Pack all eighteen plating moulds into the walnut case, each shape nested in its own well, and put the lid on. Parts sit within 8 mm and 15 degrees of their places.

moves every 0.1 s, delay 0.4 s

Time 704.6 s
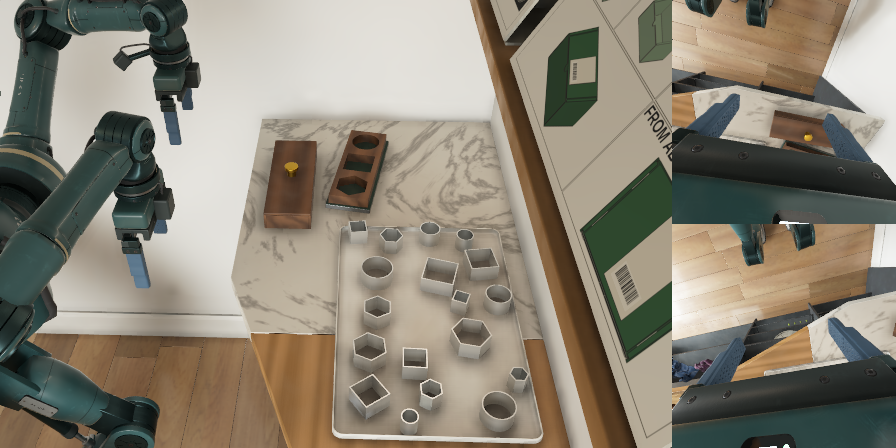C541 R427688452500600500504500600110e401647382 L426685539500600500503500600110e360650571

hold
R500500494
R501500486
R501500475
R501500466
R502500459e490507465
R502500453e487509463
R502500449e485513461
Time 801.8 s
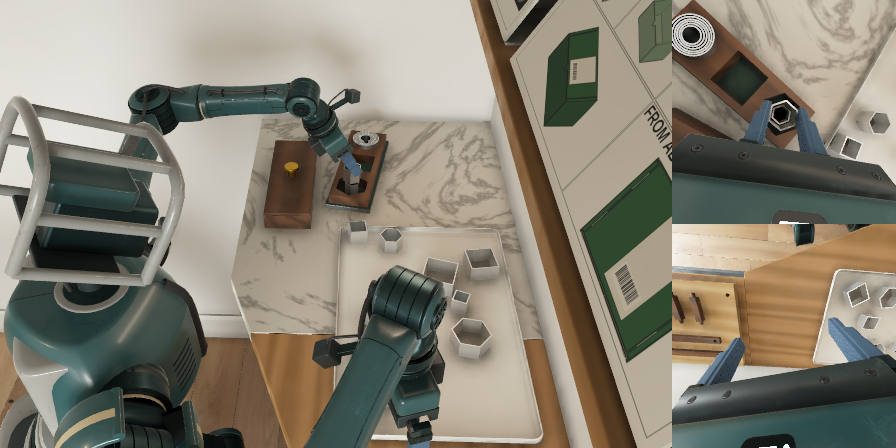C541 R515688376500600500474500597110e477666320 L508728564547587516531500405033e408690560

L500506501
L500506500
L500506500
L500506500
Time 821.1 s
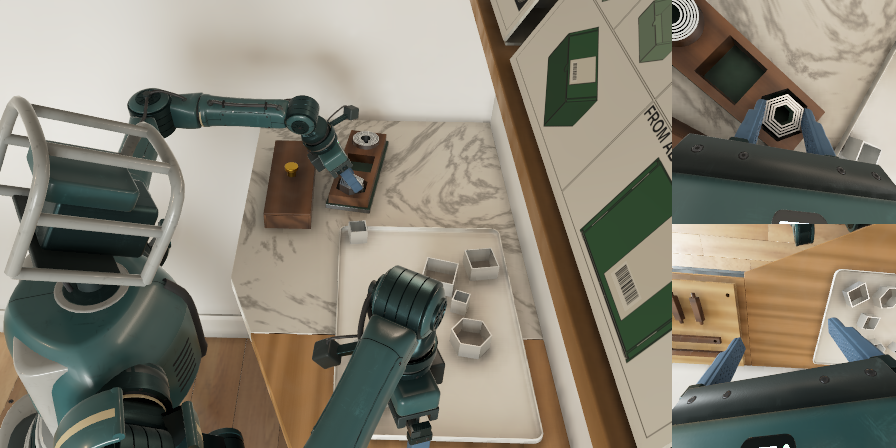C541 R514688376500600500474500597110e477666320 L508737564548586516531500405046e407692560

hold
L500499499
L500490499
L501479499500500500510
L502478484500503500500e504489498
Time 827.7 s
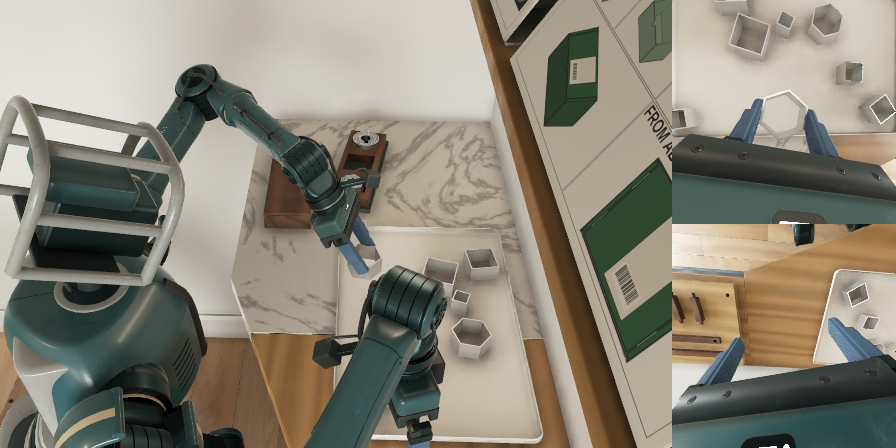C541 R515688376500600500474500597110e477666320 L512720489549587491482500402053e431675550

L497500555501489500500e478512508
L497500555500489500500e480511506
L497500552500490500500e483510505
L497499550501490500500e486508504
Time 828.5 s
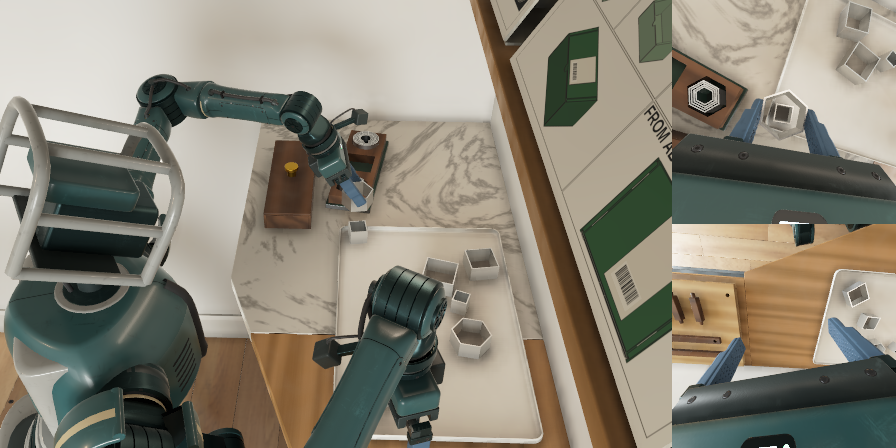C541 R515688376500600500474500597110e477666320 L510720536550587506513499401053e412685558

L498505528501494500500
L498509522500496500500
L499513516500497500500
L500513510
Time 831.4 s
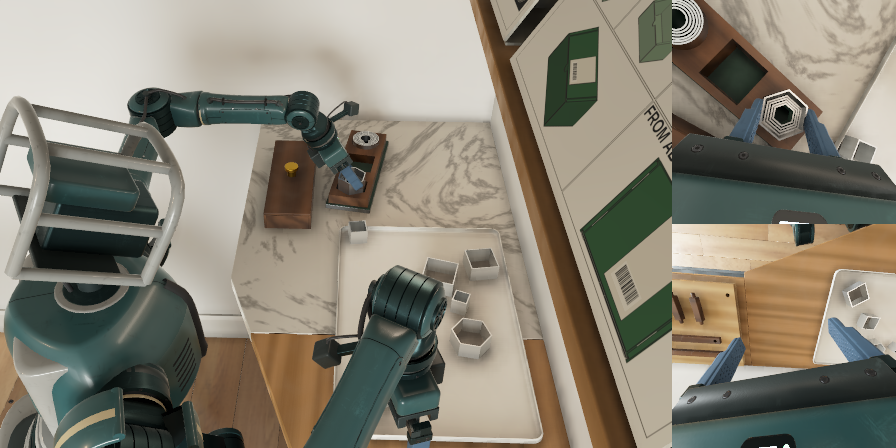C541 R515688376500600500474500597110e477666320 L508736564548587515531500405053e407692560

hold
hold
hold
hold
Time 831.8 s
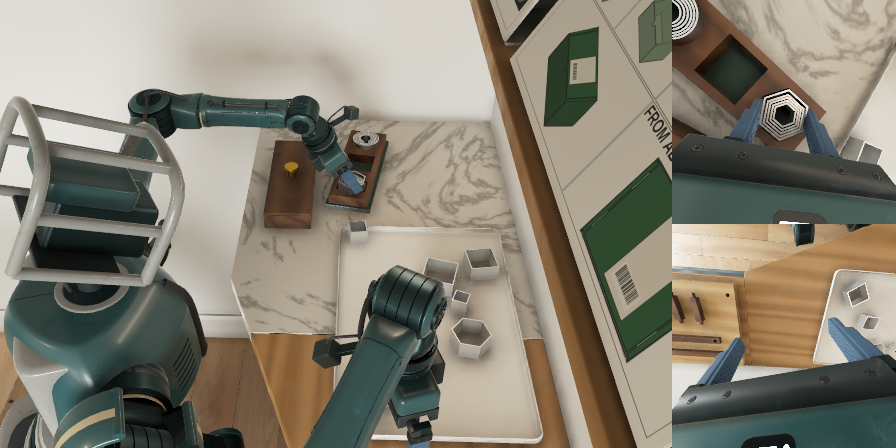C541 R514688376500600500474500597110e477666320 L508738564548587516531500405053e407693560

L501502499
L501503499
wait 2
L500503500499501500510
L500500500499501500508
L500491501
L501480500500500500510e502492499
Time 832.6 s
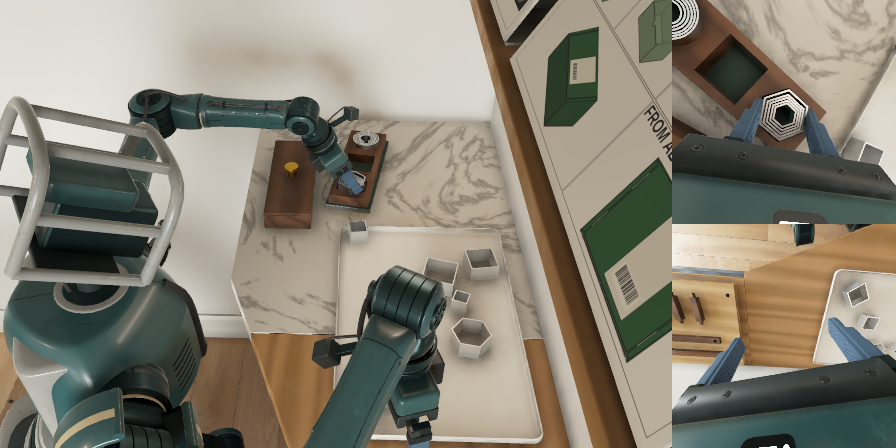C541 R514688376500600500474500597110e477666320 L508738564548586516531501405053e407693560

L509477483500502500500e508488498
L517482466500505500500e517487497
L522491455500507500500e524486495
L524497451500507500500
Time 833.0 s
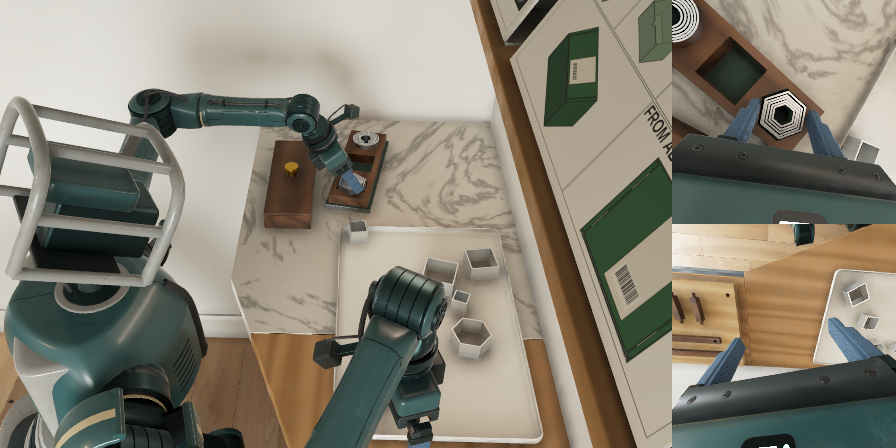C541 R515688377500600500474500597110e477666320 L508734564548587515531500405061e407692560

L525499449500507500500
L525500449499507500500
L524501450499508500500e532488488
L524500450500508500500
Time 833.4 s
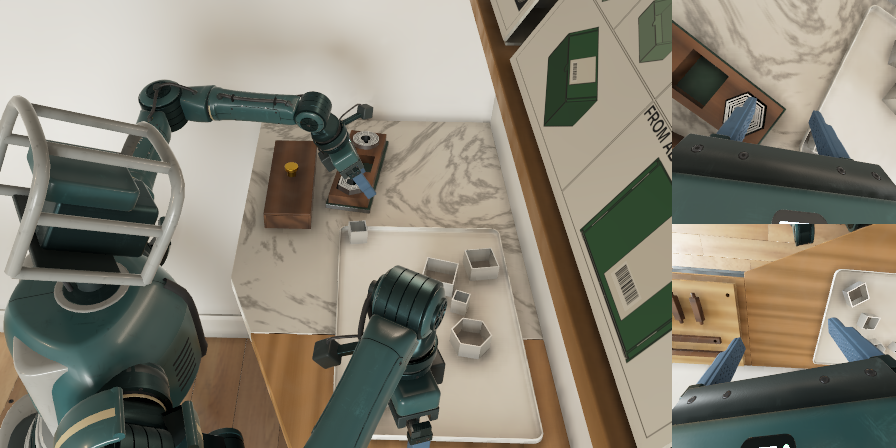C541 R515688376500600500474500597110e477666320 L517729546549586511522500402070e417686558

L524499450500507500500
L524501449500507500500
L525500449499508500500e536492477
L525500449499508500500e535493475
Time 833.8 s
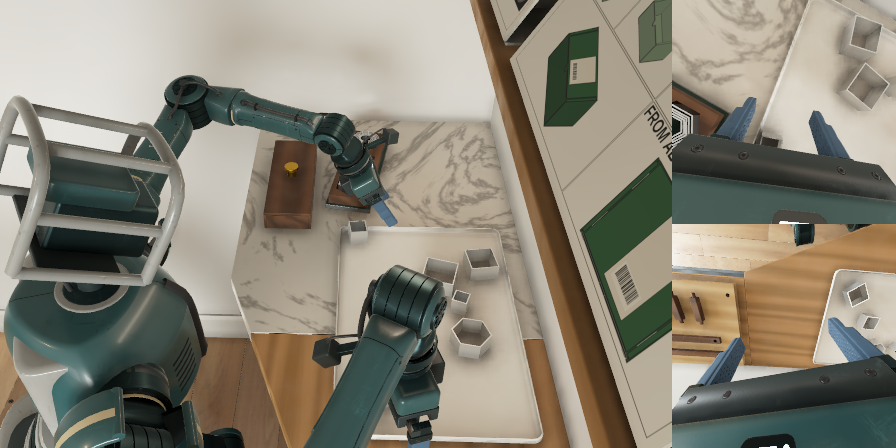C541 R515688376500600500474500597110e477666320 L527729524550587505511500401070e431681552

L525499450500507499500e534495473
L525500450500507499500e533497471
L524500450500508500500e532500469
L524500449500508500500e531501466
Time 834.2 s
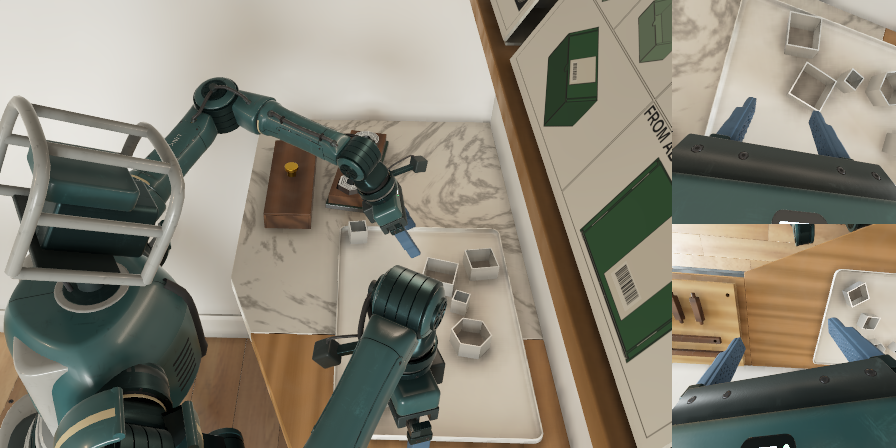C541 R515688376500600500474500597110e477666320 L538729501550587499500499400070e447678542

L525500450500507499500e529502464
L524501451500507499500e527505463
L522505455500507500500e524508464
L518511463499506500500e519509469
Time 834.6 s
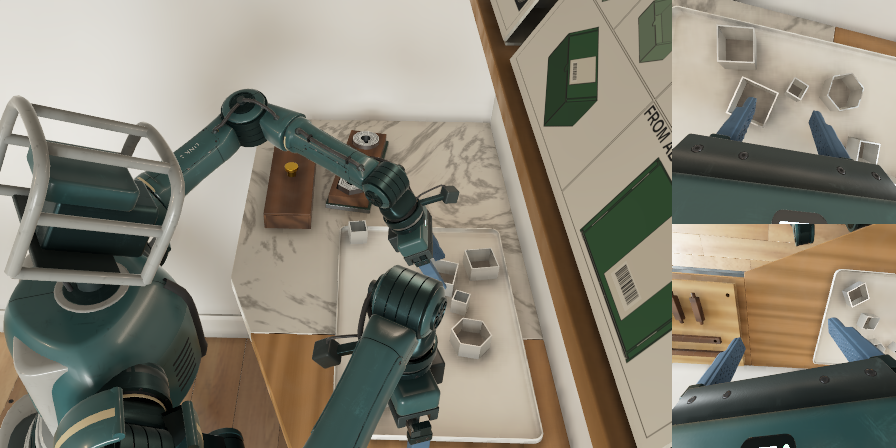C541 R515688376500600500474500597110e477666320 L548729479549587494489500401070e461677528

L511516477e512510481
L505517490500501499500
L502511497
hold
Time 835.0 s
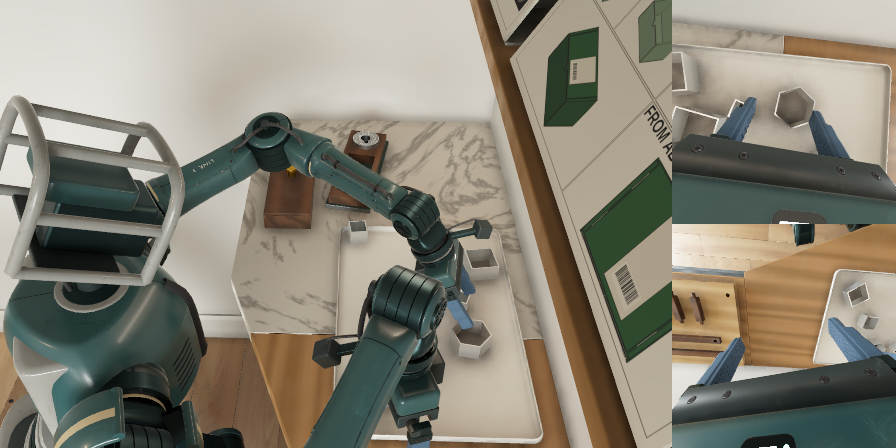C541 R515688376500600500474500597110e477666320 L557731459548587489479499402070e472680512

L500500500
hold
L500500501
L500503502
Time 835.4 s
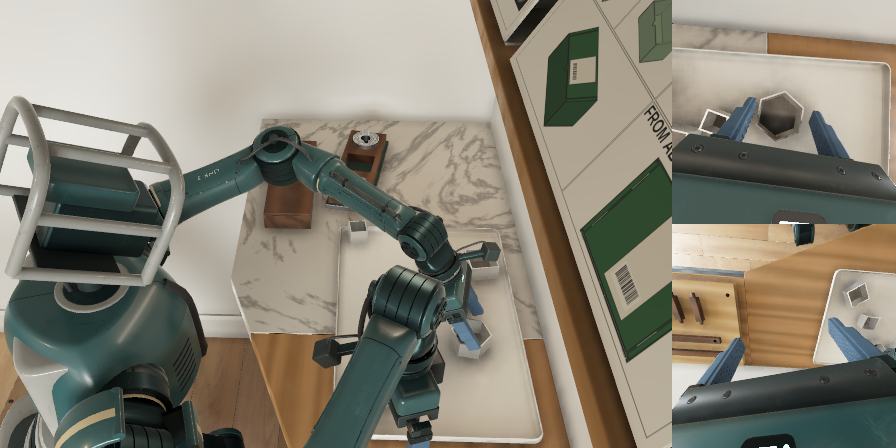C541 R515688376500600500474500597110e477666320 L559736456549587488478499402070e473683510

L499507503501499500500
L499508502
L500507500
L500504500
hold
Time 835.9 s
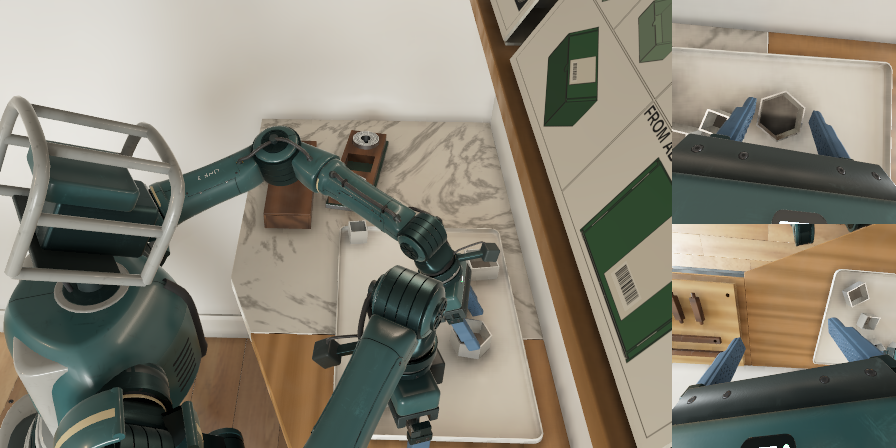C541 R515688376500600500474500597110e477666320 L558738457549587489478500402070e473683510

L499500500500500500481
hold
L500500500
hold
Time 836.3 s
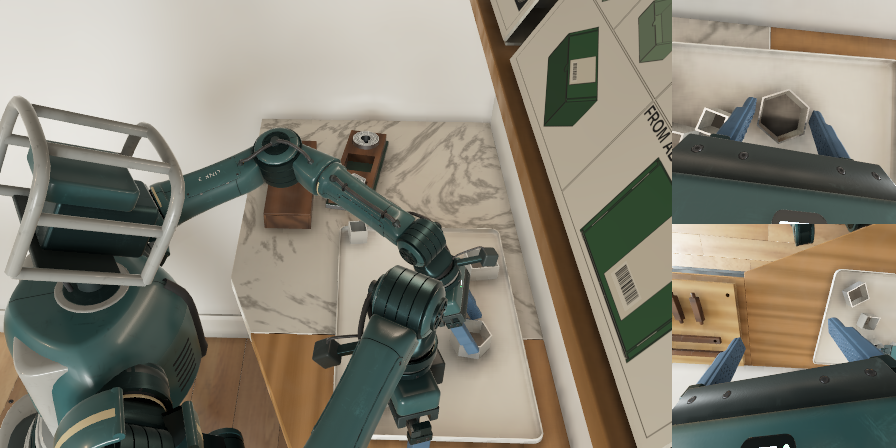C541 R515688376500600500474500597110e477666320 L558739457549587489479500402070e473684510

L500498500
L500486500
L500471501
L498459505
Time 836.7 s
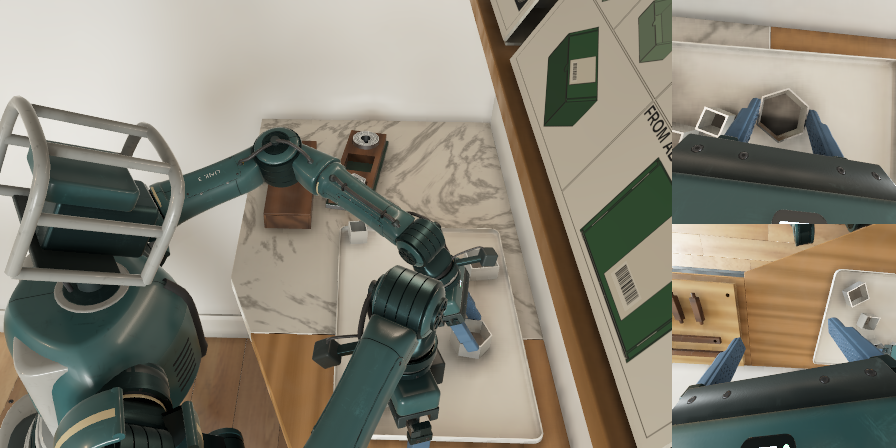C541 R515688376500600500474500597110e477666320 L558739457549587490479500402059e473684510

L494456513500498500500e490478506
L487468528500496500500e483480520
L480485541500494500500e478488533
L477496548500493500500e474494538
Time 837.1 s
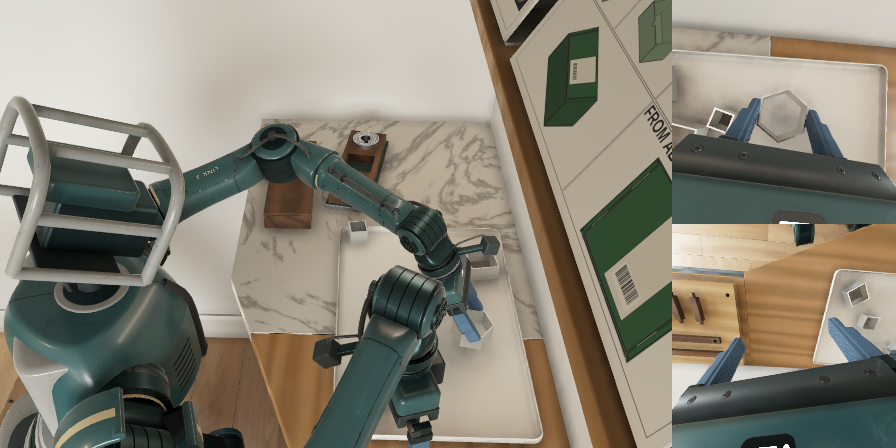C541 R515688376500600500474500597110e477666320 L558729458549587490479500402059e472680511

L476499549500493501500e472497537
L476500549500493501500e471499535
L477500549500493501500e470500532
L476500549500493500500e469502530
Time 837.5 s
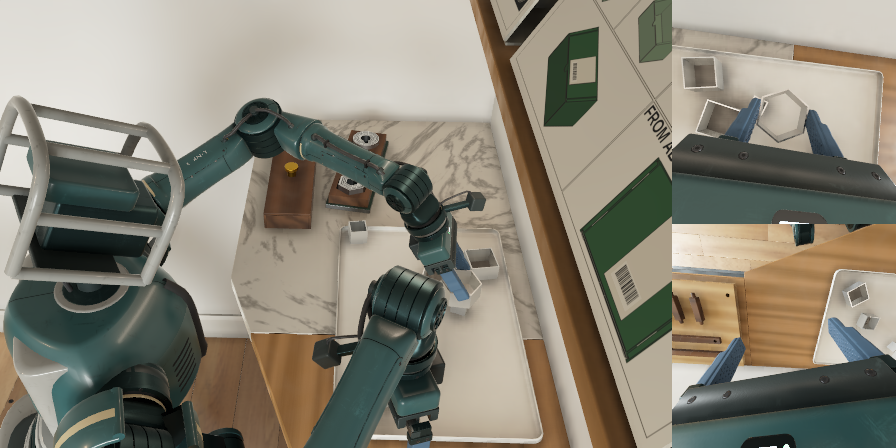C541 R515688377500600500474500597110e477666320 L551720474550586493487500401059e463674523

L476500549500493500500e468504528
L477500549500493500500e468505525
L477501549500493501500
L476500548500493501500
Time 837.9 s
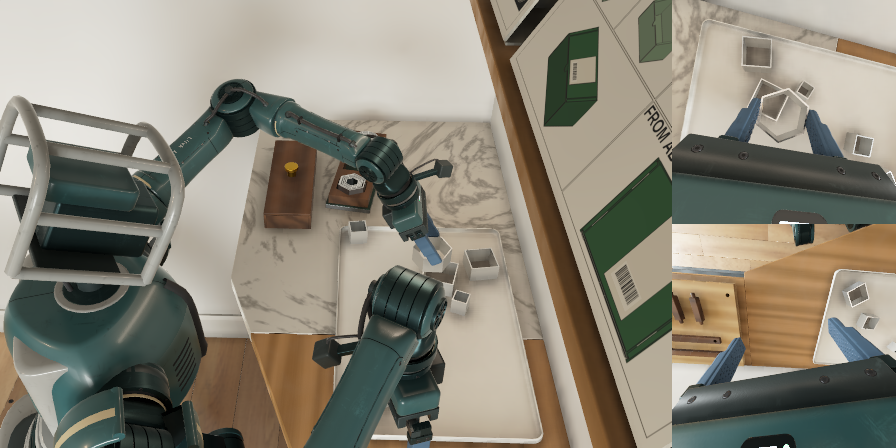C541 R515688376500600500474500597110e477666320 L540720496550586498497500400059e450674538

L476500549501493500500
L476500549501493500500e467508516
L477500548500493500500e467508514
L478500546500493500500e471508511
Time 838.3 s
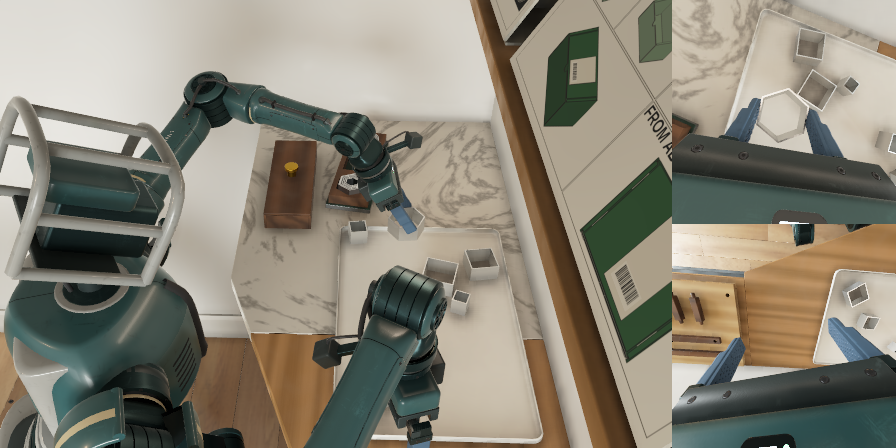C541 R515688376500600500474500597110e477666320 L530720517550587503508499400059e436677549

L478500545500493501500
L480500541500494500500
L482500537500494500500
L484501533501495500500
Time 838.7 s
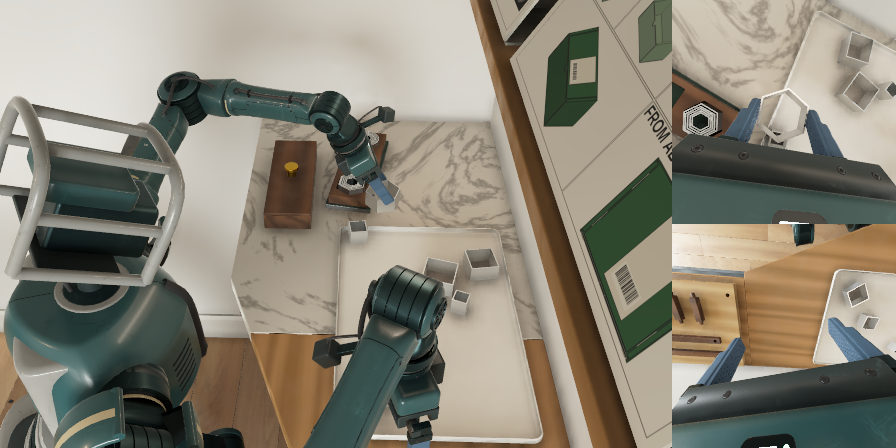C541 R515688376500600500474500597110e477666320 L520720538549586509518500402059e422681555

L486503529501496500500
L489507524500496500500
L492511518500497500500
L495513512
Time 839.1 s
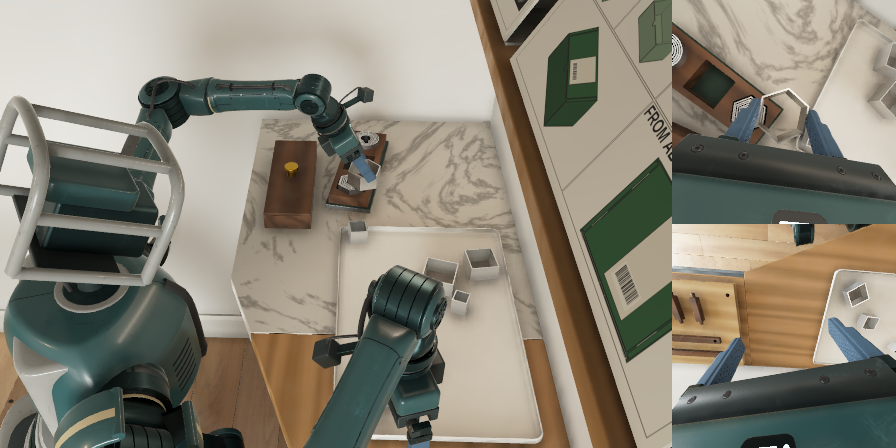C541 R515688376500600500474500597110e477666320 L513720555548587513526500404059e413686558

L497514507500499500500
L498511503
L499507500
L500504499
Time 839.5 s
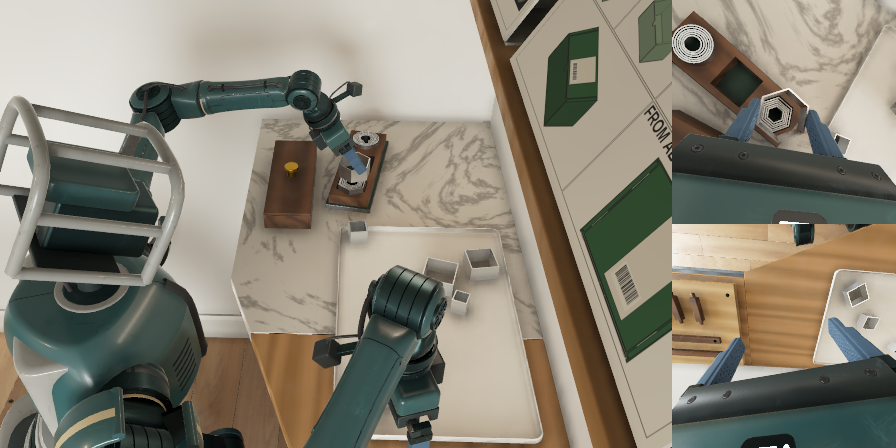C541 R515688376500600500474500597110e477666320 L509724563548586515530500405059e408689559

L500502500
hold
hold
hold
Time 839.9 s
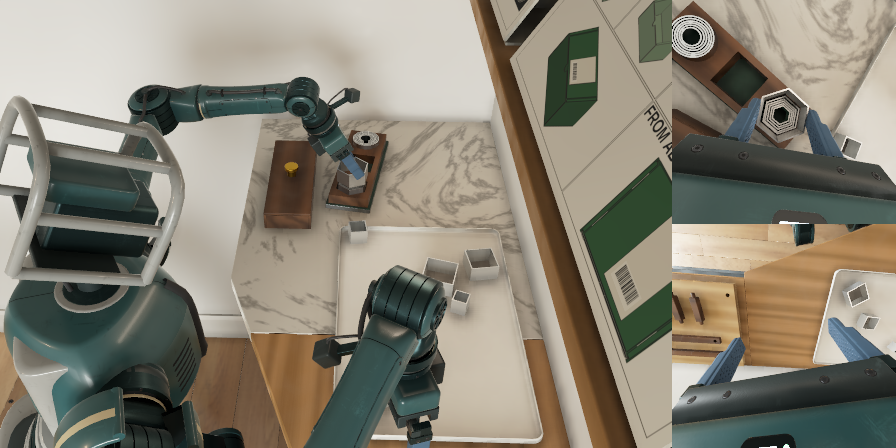C541 R515688376500600500474500597110e477666320 L508728564548587516531500405059e408690560

L500501500
L500502499
L500504499
L500505500
L500506501
L500505500
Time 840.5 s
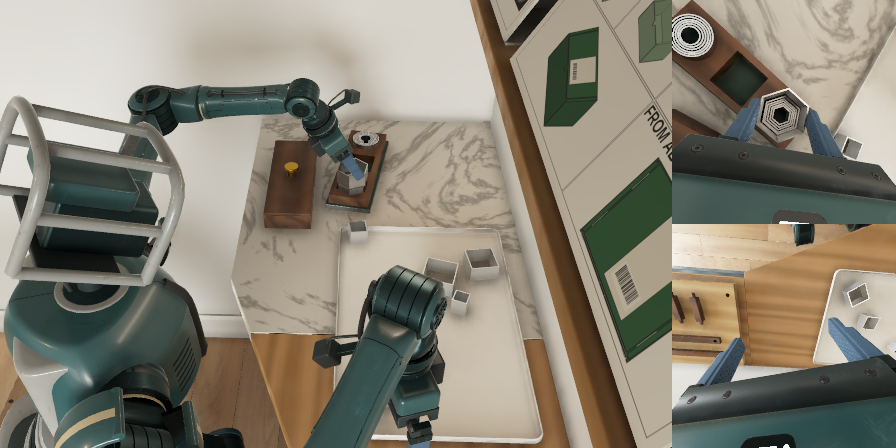C541 R515688376500600500474500597110e477666320 L508728564548587515531500405059e408691560

L500503500
L500502500
L500503500
L500505500
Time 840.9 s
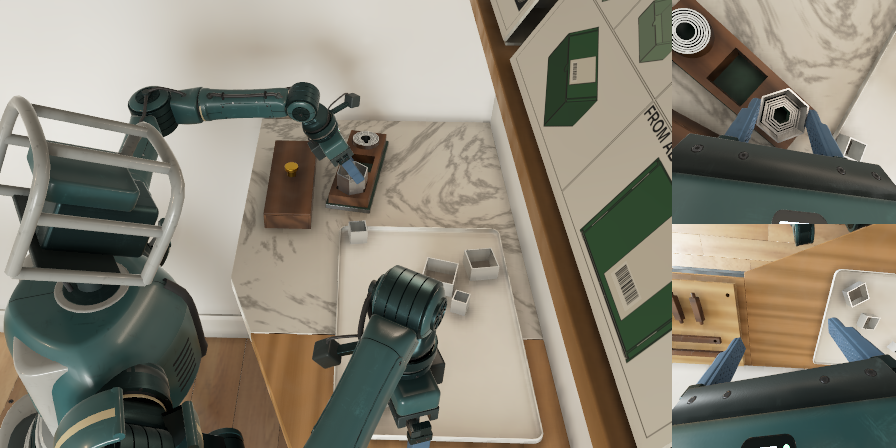C541 R515688376500600500474500597110e477666320 L508731564548587515531500405059e407691560

L500506500
L499506500
L499506500
L500505500
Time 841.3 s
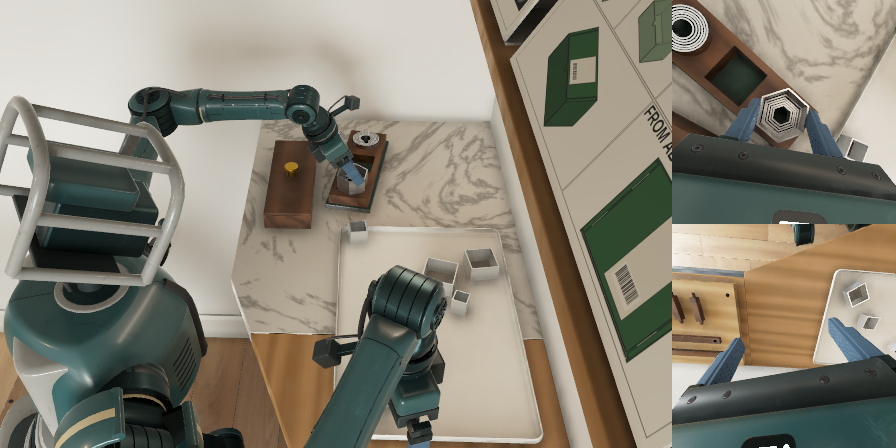C541 R515688376500600500474500597110e477666320 L508732564548587515531500405059e407692560

L501505500e499498500
L500505500e499498500
L500505499e499500500
L500506500e500501500
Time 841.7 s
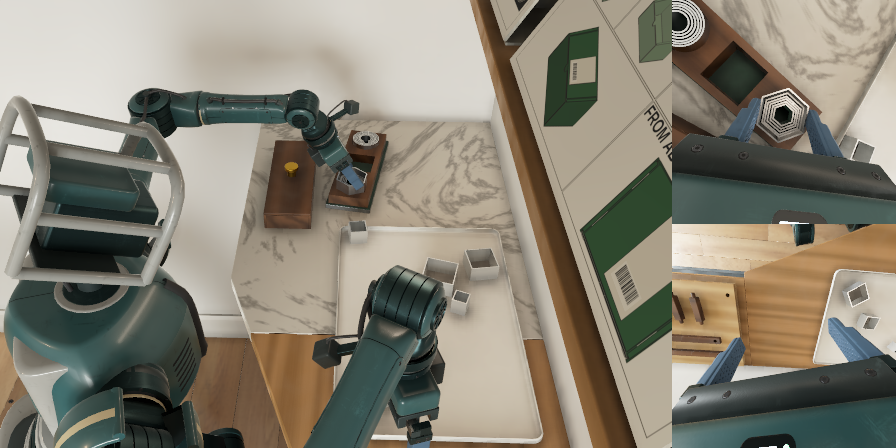C541 R515688376500600500474500597110e477666320 L508735564548587515531500405059e407693560

hold
L500501500
hold
hold
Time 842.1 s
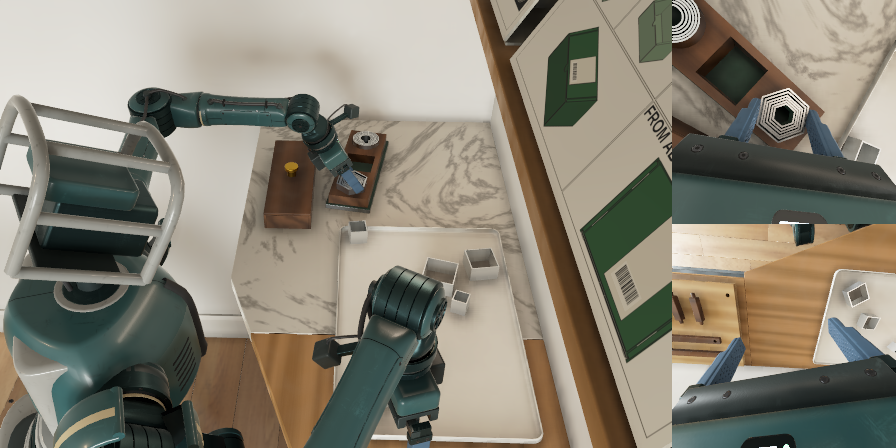C541 R515688376500600500474500597110e477666320 L508737564548587515531500405059e407692560

L500500500500500500510
L500500500500500500508
hold
hold
L500498501
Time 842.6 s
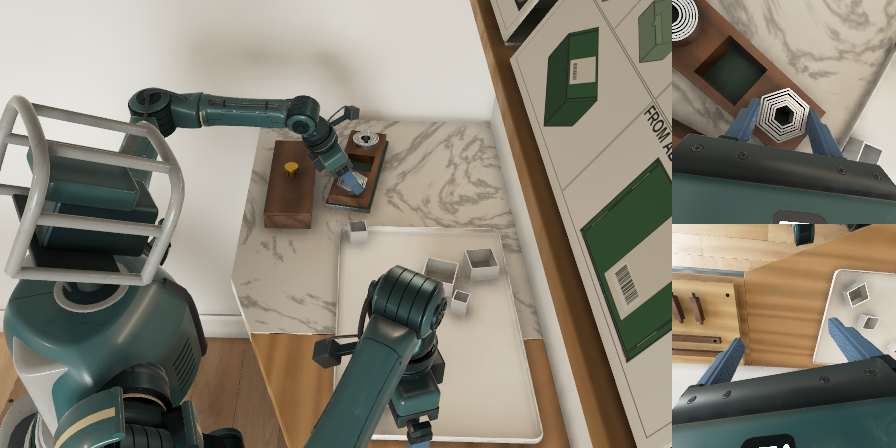C541 R515688376500600500474500597110e477666320 L508738564548587516531500405062e407692560

L500489500
L502479497500500500470
L509478485500503499500
L518483471500507499500
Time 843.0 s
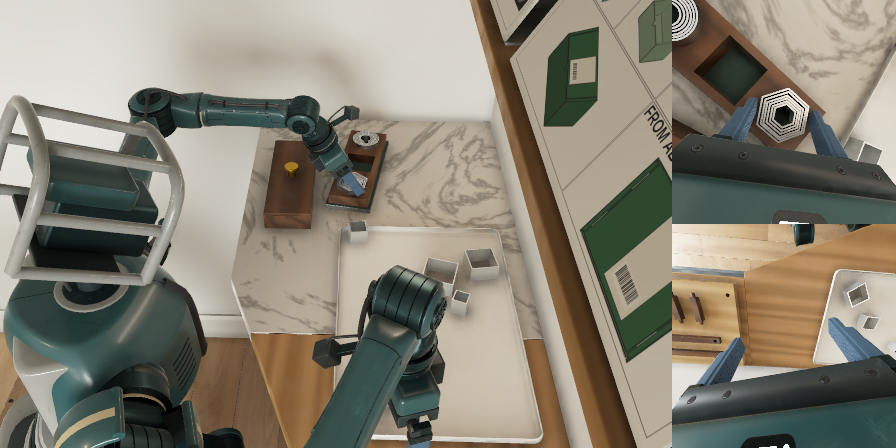C541 R515688376500600500474500597110e477666320 L508737564548587516531500405067e407692560

L523491460500510499500
L526497456500511498500e523489495
L526500455500511497500e524490494
L526500455499511497500e525491493
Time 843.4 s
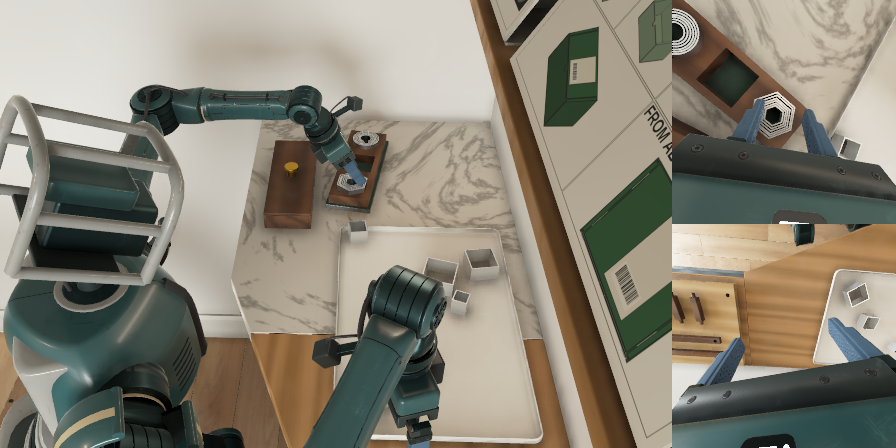C541 R514688376500600500474500597110e477666320 L512729558549586513526500403041e411689559

L526500455499511498500e528492491
L526500455500511498500e531493489
L527500454500511498500e531494488
L526499455500511497500e530495487
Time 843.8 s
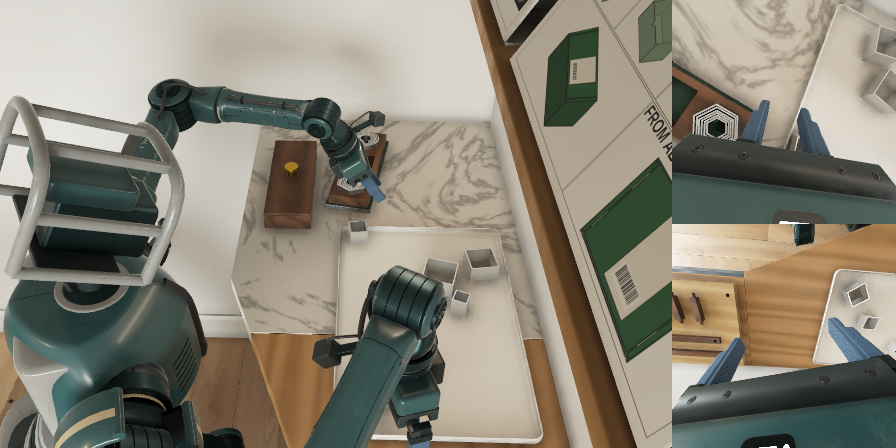C541 R515688376500600500474500597110e477666320 L523728538554584504510499400037e422685556

L526500455500511497500e530496485
L526499455499511497500e531497483
L526499454499511498500e531499481
L526499455500511498500e531500479
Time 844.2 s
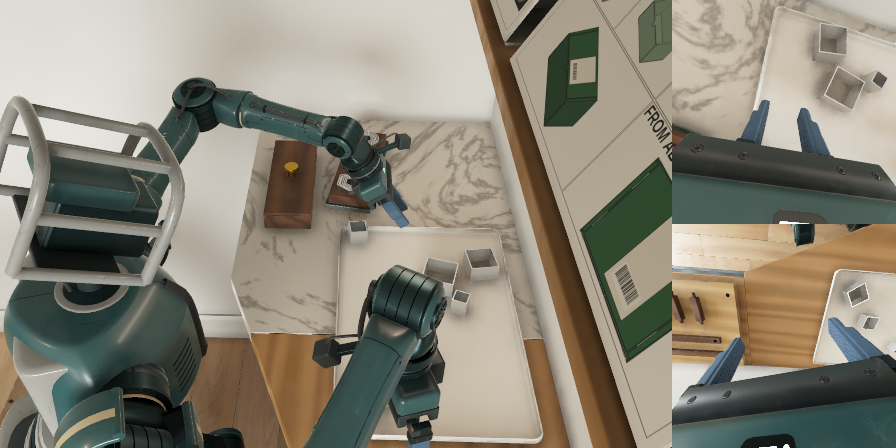C541 R515688376500600500474500597110e477666320 L534728518556583495493499400037e435682551

L526500455500511497500e530501478
L525500456500511497500e529503477
L522504461500510498500e526506478
L518508469500508498500e521507481
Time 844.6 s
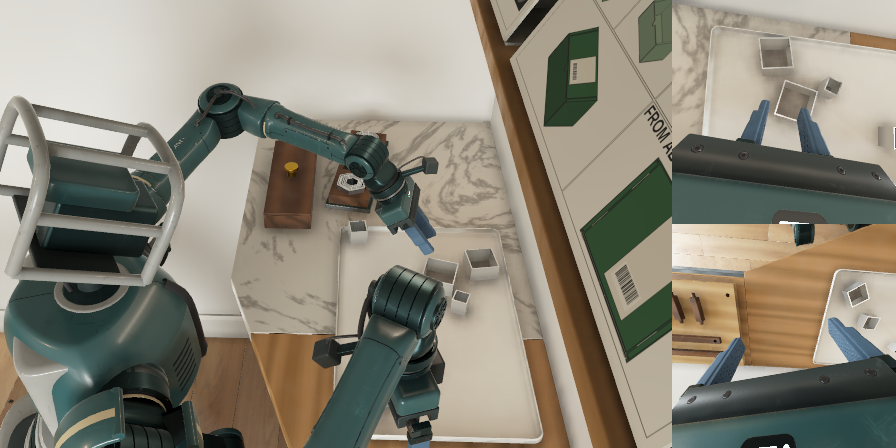C541 R515688376500600500474500597110e477666320 L546728498557581486477499403037e449681542

L512513480500505498500
L506514490
L502509497499501500500
L500503499
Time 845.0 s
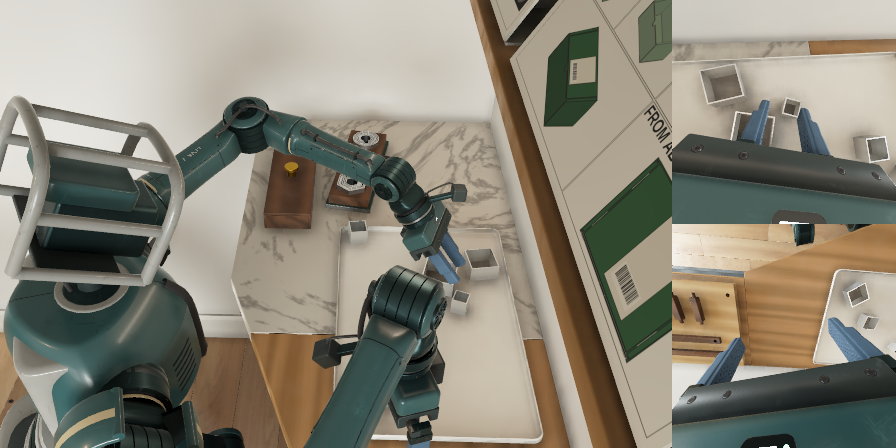C541 R515688376500600500474500597110e477666320 L555730481556579477463500407037e460683533

L500500500500500500500
hold
L500501500
L499507500
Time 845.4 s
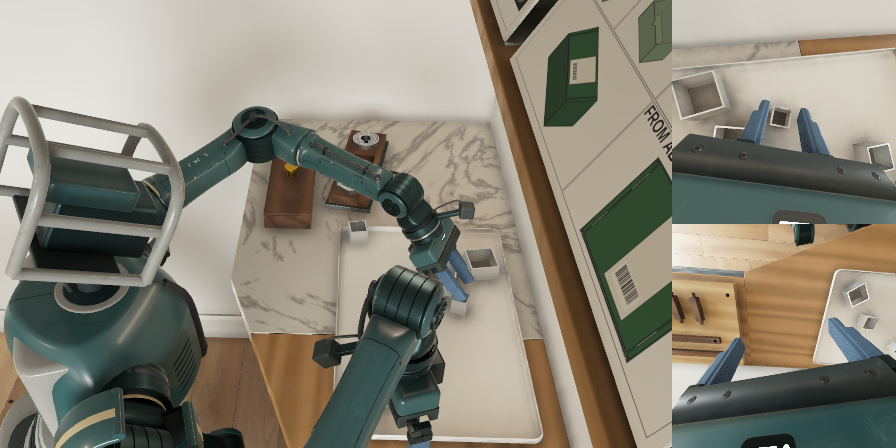C541 R515688376500600500474500597110e477666320 L557734478556579475460499408037e462686531

L499513500
L500514500
L500511500
L500506500
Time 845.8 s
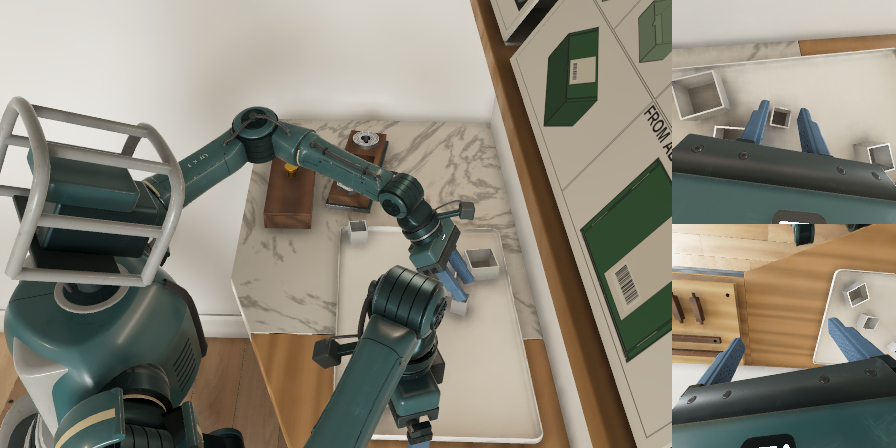C541 R515688376500600500474500597110e477666320 L557735478556579476460500408037e462686531

hold
hold
L500500500501500500481
hold
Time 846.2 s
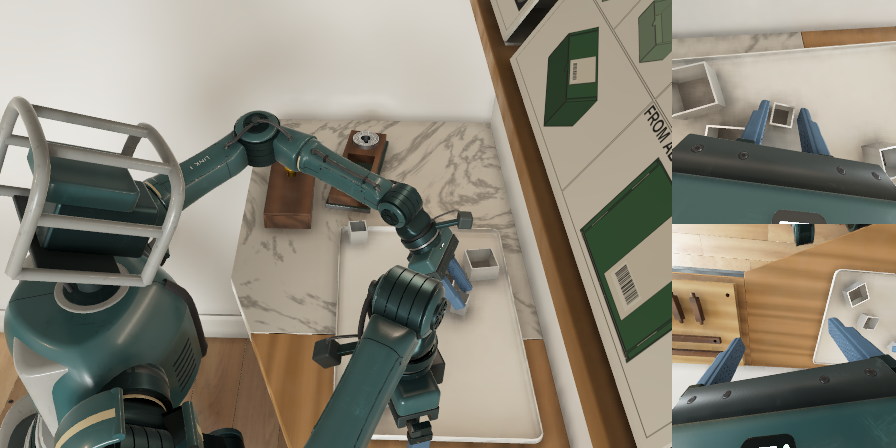C541 R515688376500600500474500597110e477666320 L556740478556579476460500408037e462688531

hold
hold
L500497500
L500486500
L500472501e496486500
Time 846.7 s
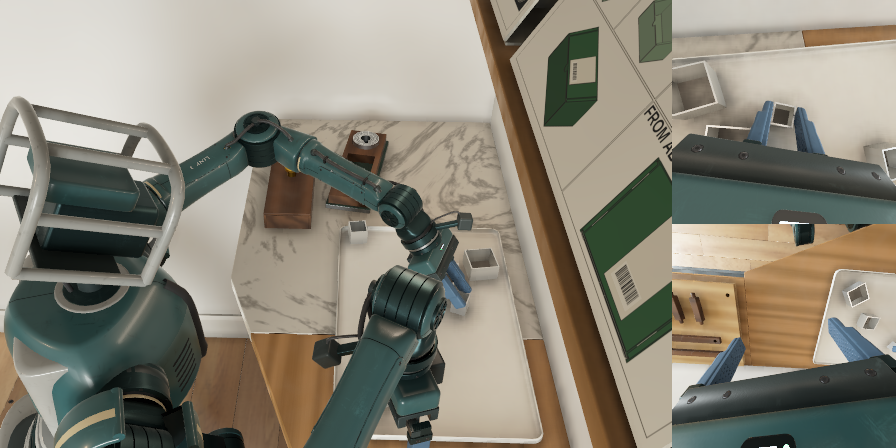C541 R515688376500600500474500597110e477666320 L557740478556579476460501408027e462688531

L498459505500498500500e493480501
L496455511500495500500e489478503
L491467523500489500500e485482508
L487484534500484500500e481487514
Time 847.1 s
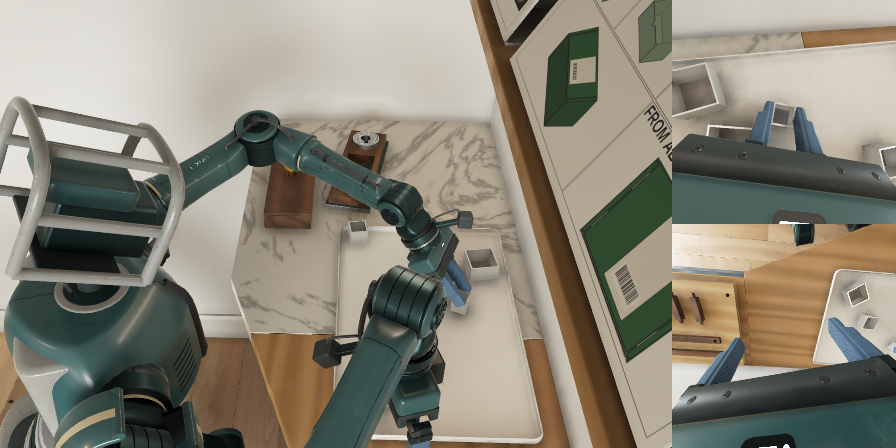C541 R515688376500600500474500597110e477666320 L557736478556579476460500408026e462685531

L486495538500482500500e479491516
L485499538500482500500e480491514
L485501539500482501500
L485501539500482501500
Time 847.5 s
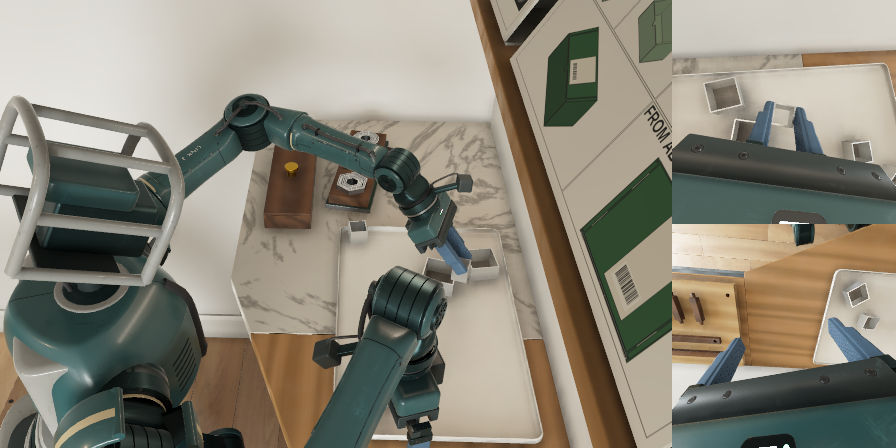C541 R515688376500600500474500597110e477666320 L554720486559579483472501404026e455678535

L485501539500482501500
L484500539500482500500
L484500539501482500500e483496509
L484501539501481500500e485496507
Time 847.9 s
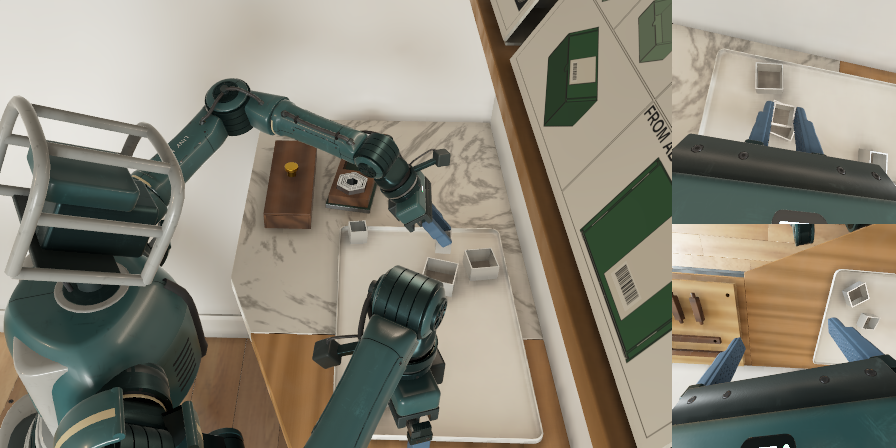C541 R515688376500600500474500597110e477666320 L548719503561579499499500400026e447675541

L484500539500481501500e486498507
L483500539500482501500e487500507
L483500539500482500500e487500507
L483501538500482500500
